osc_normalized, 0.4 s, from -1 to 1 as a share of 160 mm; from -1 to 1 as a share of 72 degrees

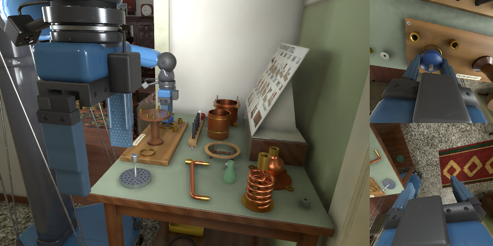R 478 -541 1042, 0 0 -100, 0 -100 0, 94. L 368 166 841, 0 0 -100, 0 -100 0, 54. Base. Camera 613 -764 1176, -17 92 -35, 98 19 2

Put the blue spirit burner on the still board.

[0.000, 0.000, 0.000, 0.000, 0.000, 0.000, -1.00, -0.002, 0.000, -0.131, 0.000, 0.000, 0.000, -0.05, 0.000, 0.000, 0.000]
